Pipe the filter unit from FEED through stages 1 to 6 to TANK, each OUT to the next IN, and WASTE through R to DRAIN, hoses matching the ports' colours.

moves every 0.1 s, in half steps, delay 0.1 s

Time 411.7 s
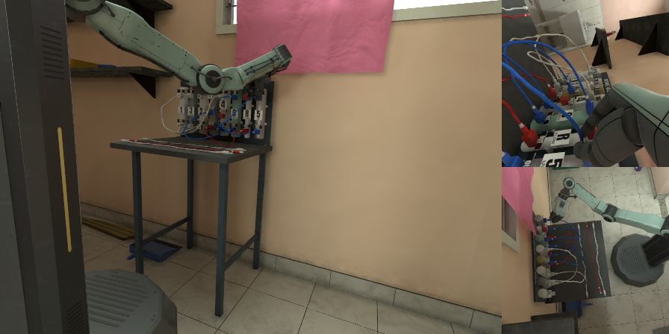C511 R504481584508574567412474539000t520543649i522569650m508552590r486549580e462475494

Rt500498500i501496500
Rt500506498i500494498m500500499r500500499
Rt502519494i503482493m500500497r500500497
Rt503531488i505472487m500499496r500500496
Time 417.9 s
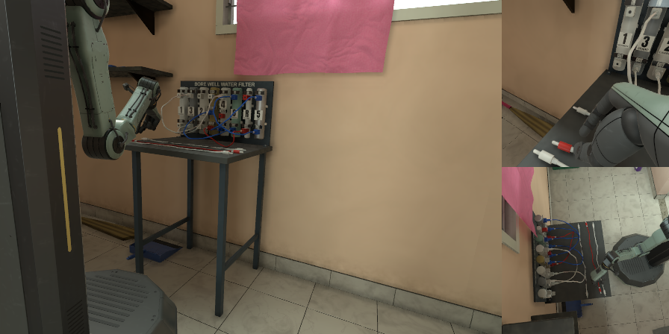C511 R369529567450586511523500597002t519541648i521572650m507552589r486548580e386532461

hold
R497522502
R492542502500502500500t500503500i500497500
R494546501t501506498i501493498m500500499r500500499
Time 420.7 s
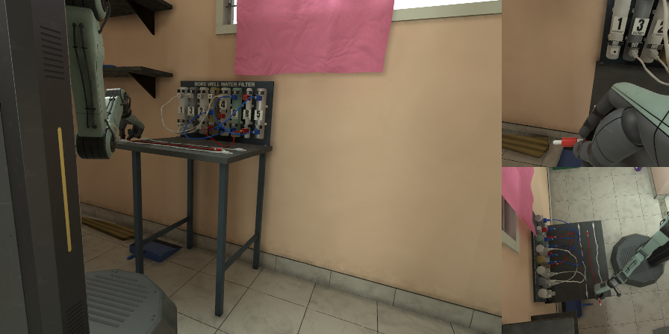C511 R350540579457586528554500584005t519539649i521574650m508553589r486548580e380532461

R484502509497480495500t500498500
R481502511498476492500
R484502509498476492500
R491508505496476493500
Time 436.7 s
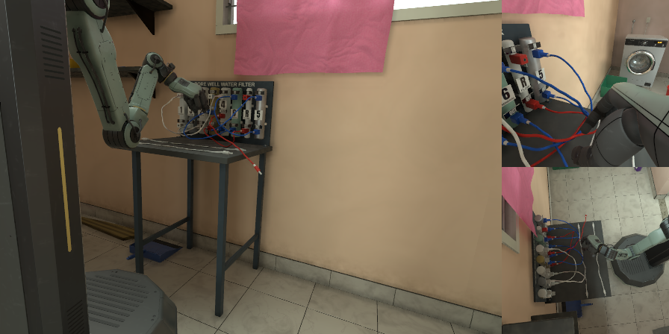C511 R443502555520584550596493474012t520534649i521578650m508552589r486548580e392527479

R574534455463464503500
R583534459463464503500
R583532459465464504500
R585534456470462504500
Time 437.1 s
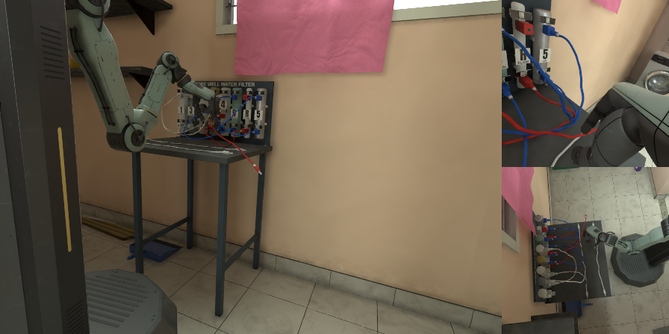C511 R458510544506596529600493504012t520534649i521578650m508552589r486548580e402527476

R589536454472462504500
R592538452475460505500
R596542450477456504500
R597544449483456503500
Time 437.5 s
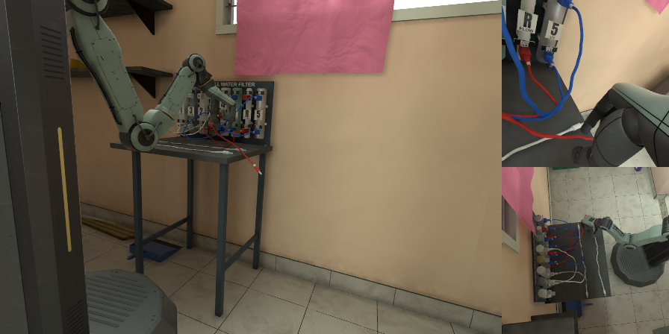C511 R477518533495600509594501534012t520534649i521578650m508552589r486548580e414525472

R598542446489456502500
R597542444493458500500
R597544444496458498500
R594544443501460495500
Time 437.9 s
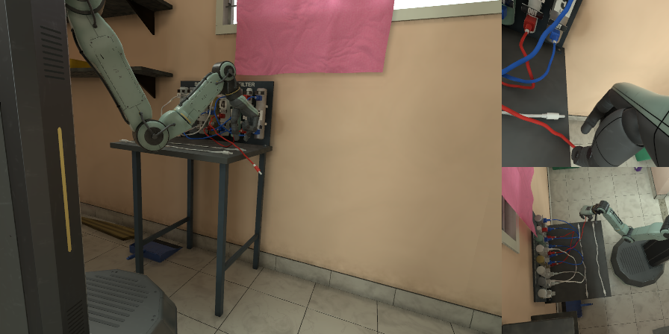C511 R499528520493600498577507563012t520534649i521578650m508552589r486548580e425522465

R593544442506462490500
R578538451507470489500
R542520473505486493500
hold
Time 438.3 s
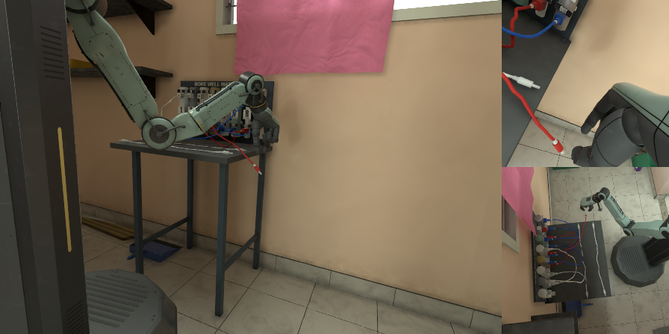C511 R517536509498600500559501581012t520534649i521578650m508552589r486548580e432520459

hold
hold
hold
hold
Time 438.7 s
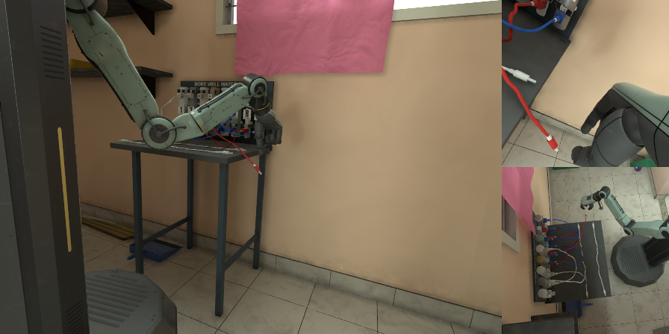C511 R517537509499600501559500581012t520534649i521578650m508552589r486548580e432520459

hold
R499500503
hold
hold
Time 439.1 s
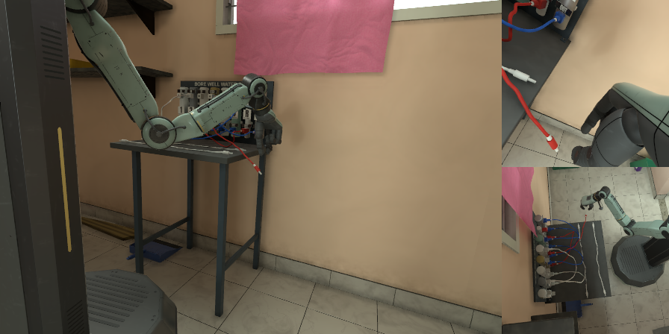C511 R517537509499600501559500581012t520534649i521578650m508552589r486548580e432520459

hold
R490522506501498502500
R480544514
R475552517
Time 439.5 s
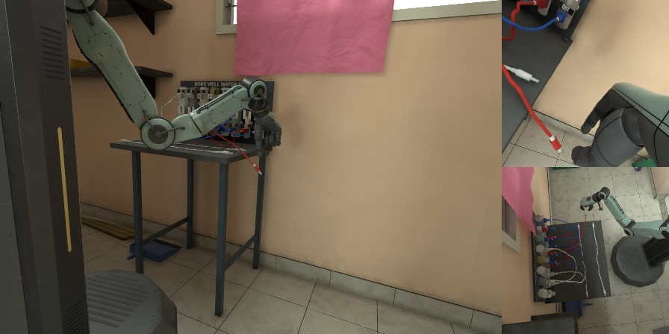C511 R515542511498600501558500581012t520534649i521578650m508552589r486548580e429522459

R478546515
R483538510
R488530507
R491526505
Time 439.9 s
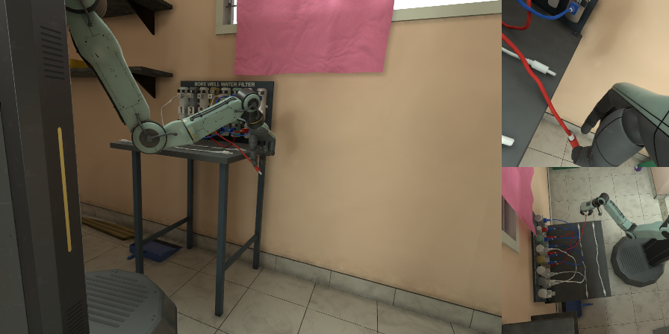C511 R511550513498600501558500581012t520534649i521578650m508552589r486548580e423524458

R493524504
R497514502
hold
R500500500
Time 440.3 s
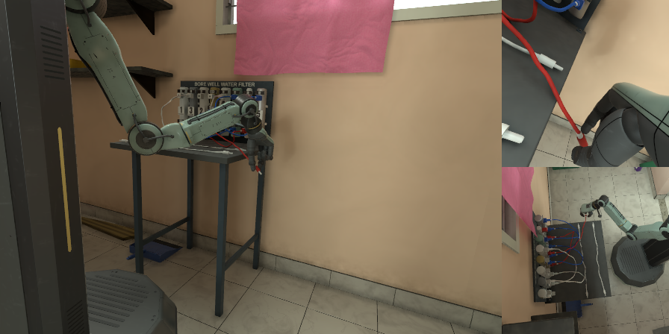C511 R510553514498600501558500581012t520534649i521578650m508552589r486548580e422525458

hold
Rt500501500i500499500
Rt500504500i501496500
Rt500505500
Rt500505500i500496500
Rt500504500i500496500
Rt500504500i500496500
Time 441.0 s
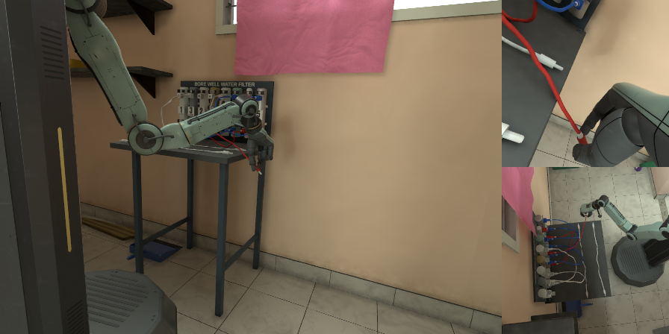C511 R510553514498600501558500581005t520539649i521574650m508552589r486548580e422525458

Rt500504500i501495500
Rt500501500i500499500
Rt500507498i501493498m500500499r500500498
Rt501514495i502486495m500500496r500500496
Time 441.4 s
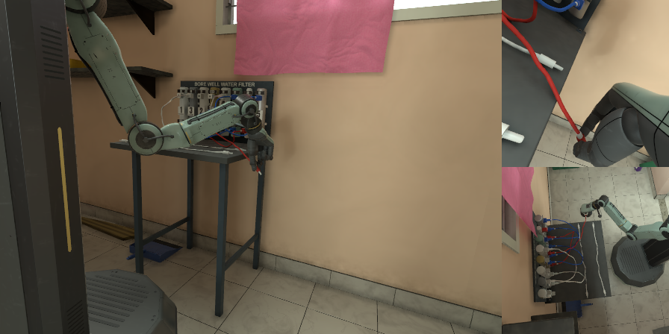C511 R510553514498600501558500581002t520541649i521572651m508552589r486548580e422525458

Rt502518493i503482493
Rm500500496r500500496
Rt502518494i503481493m500500496r500500497
Rm500500496r500500497
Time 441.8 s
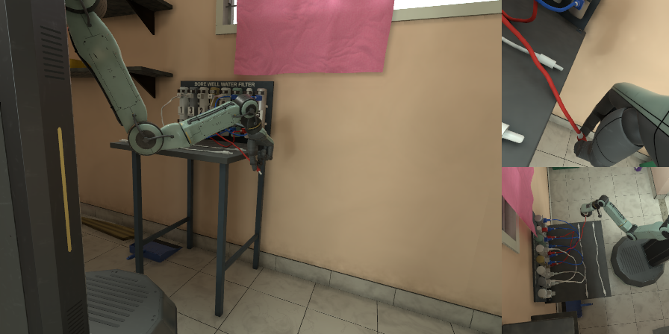C511 R510553514498600501558500581000t520543648i522570650m508553585r486548575e422525458

Rm500500496r500501497
R500496500502498499500
R499476498504486495500i503482493m500500496r500501497
R497454499507472492500
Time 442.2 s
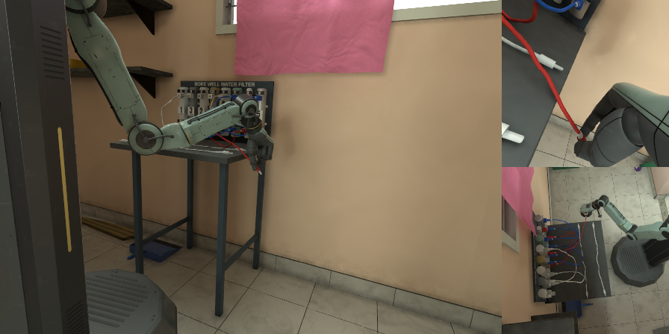C511 R510553514499600502557499582000t519543648i521570650m508553580r486549571e422525458

R494432497510460485500m500500497r500501497
R485418497514454480500t503518494m500501498
R467410496516452479500
R448406493514454480500m500501499r500502499
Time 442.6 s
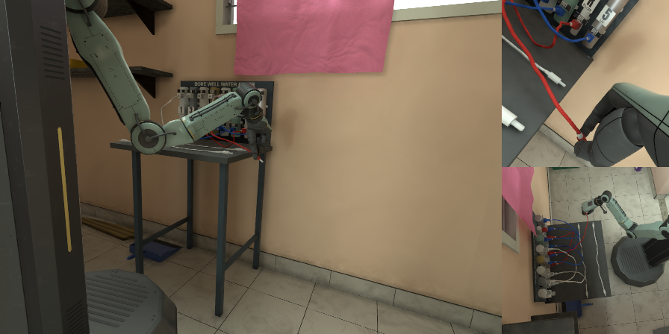C511 R508537514510599512528486595000t519543648i521570650m508554576r486550568e425524456

R430408494512458481500
R417412500510460485500
R419414519508458486500
R429416541506454483500
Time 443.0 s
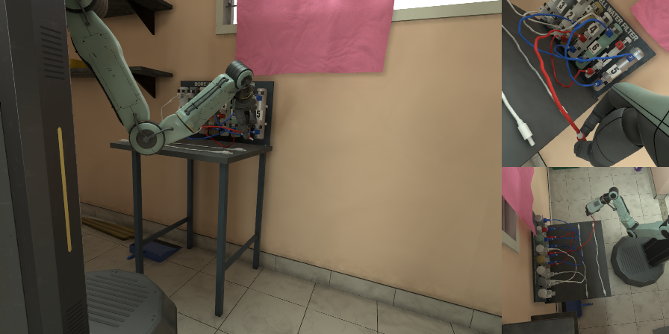C511 R493517514519595524495476597000t519543648i521570650m508554576r486552567e426524455

R448420567507452480500
R462428586507450480500
R475434597508450482500
R485440603508452482500
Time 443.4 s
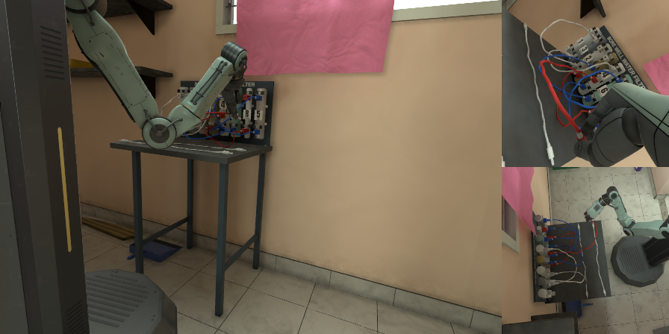C511 R483500530523590536457476587000t519543648i521570650m508554576r486552567e436517466

R492444606511454482500
R496448609513456483500
R500450608513458483500
R502452607513460483500
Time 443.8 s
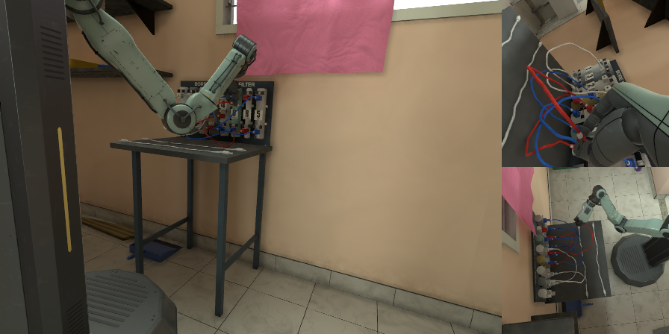C511 R481488554520584551427479565000t519543648i521570650m508554576r486552567e445504481

R504458604514464485500
R509468599514470488500
R515488590509480492500
R524506581507490496500
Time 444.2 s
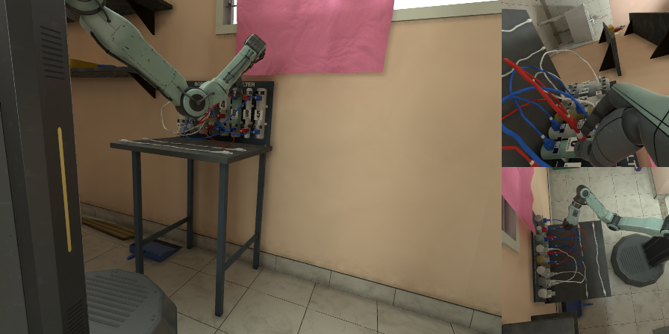C511 R483479577514577562411482542000t519543648i521570650m508554576r486552567e451491494

R525510567
R521508548
R512504525
hold
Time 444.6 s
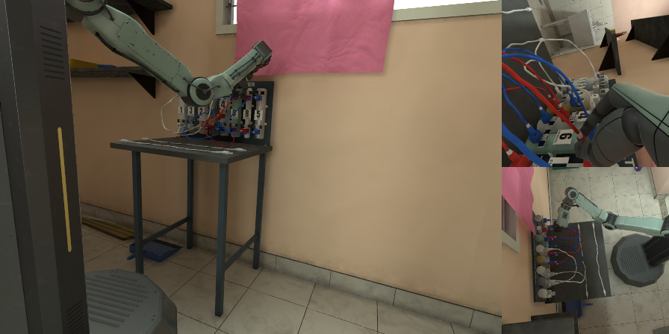C511 R487481589513576564410482539000t519543648i521570650m508554576r486552567e452484499

hold
hold
hold
R503498505490502503500
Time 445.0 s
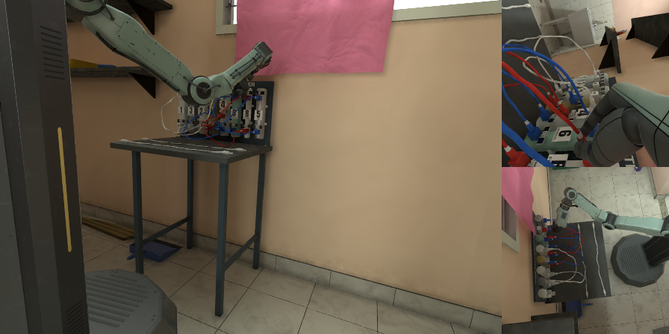C511 R487481590513575564410482539000t519543648i521570650m508554576r486552567e452485499

R507494508482502506500
R506494510487502505500
R504500507
R503500505
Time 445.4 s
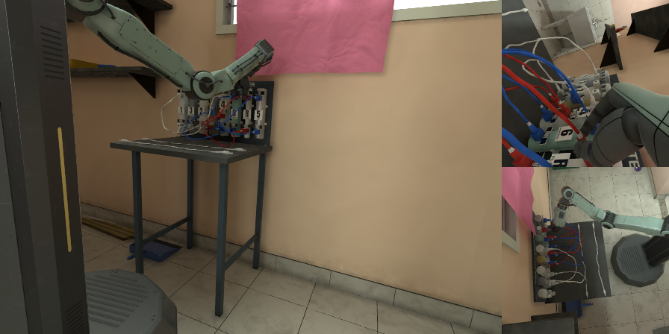C511 R488481591511581557411483542000t519543648i521570650m508554576r486552567e454479502

R504498507
R503498510
R503500510
hold
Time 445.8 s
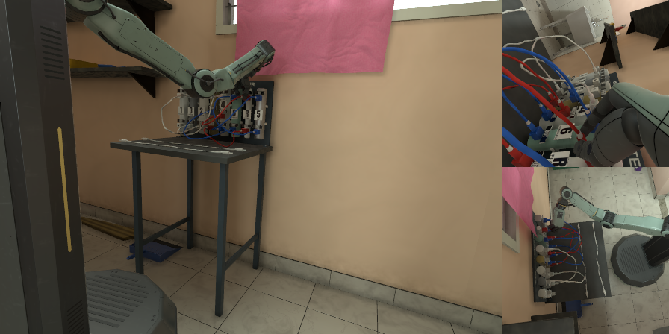C511 R489481593511581557411483542000t519543648i521570650m508554576r486552567e454477503

hold
hold
R502502503
R504502507
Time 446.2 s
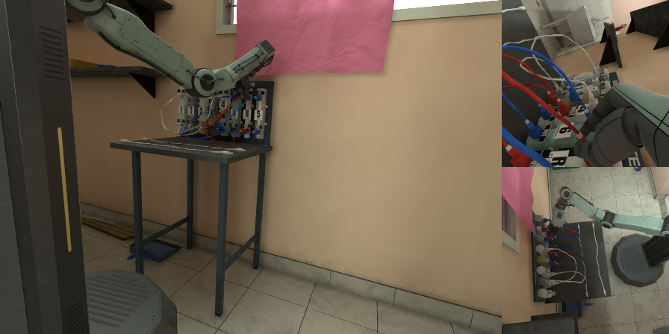C511 R489481593511581558411483542000t519543648i521570650m508554576r486552567e454477503

R505500509
R504500511t504518494
R504502511
R505504513
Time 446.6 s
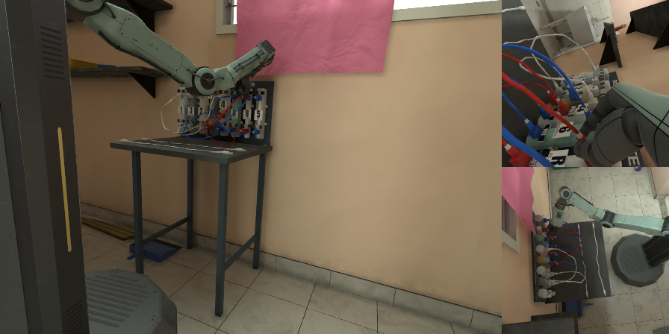C511 R490480594511581557411483542000t521543648i522569650m508554576r486552567e455476503

R508504514
R508504514
hold
R505500509
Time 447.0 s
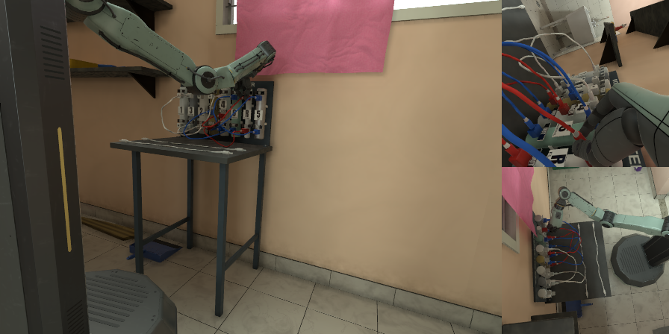C511 R490481595511581557411483542000t523543648i522569650m508554576r486552567e455475504

Rt499519494i503483494
hold
hold
R507500512
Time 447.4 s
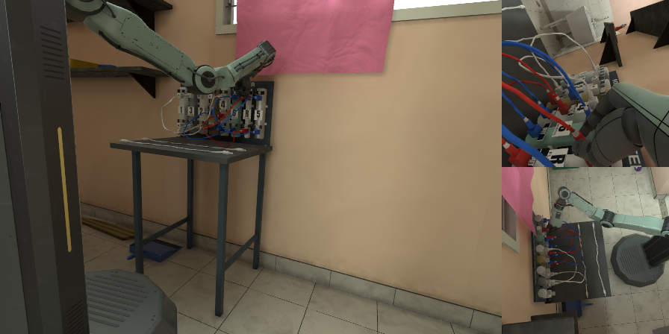C511 R490481595511581557411483542000t523543649i522570650m508554576r486552567e455475504

R506500515
R506498515
R506498515
hold
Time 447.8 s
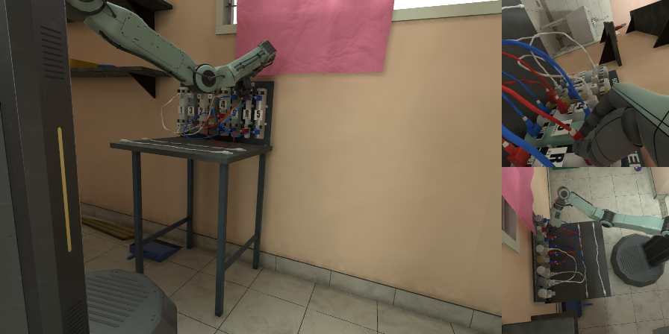C511 R491480596511581557411483542000t523544648i522570650m508554576r486552567e455473505

R504502511t498516494i502482493
hold
hold
R507502512
R508504514
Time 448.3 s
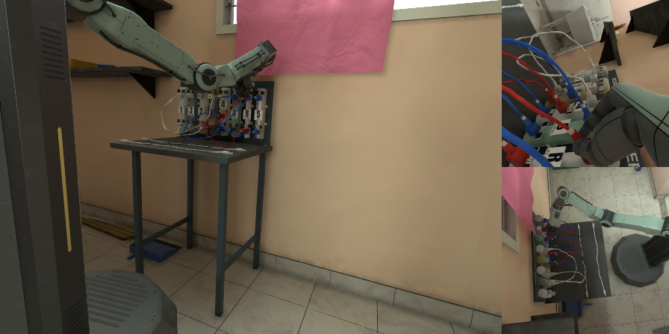C511 R491480597511581557411483542000t522545648i522568649m508554576r486552567e456473505

R507506512
R505512509t500505498i501493498r500499501
Rt499500500i500498500m500499502r500499502
R504512507t499498501i500499500m500499504r500498504
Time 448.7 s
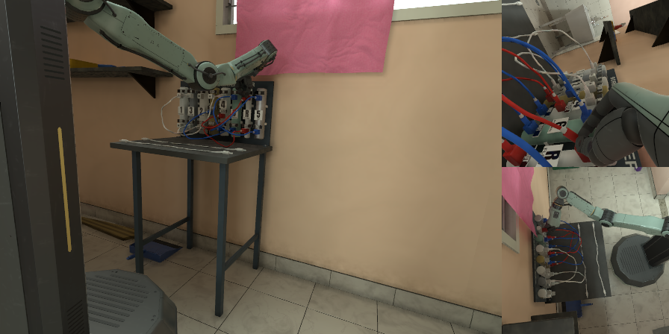C511 R492479598511581558411483542000t521550646i522565649m508554576r486551568e456471505

Ri500499500m500499505r500498504
Rm500500505r500499504
Rm500500502r500500502
Rt500499500i500499500m500500499r500500499
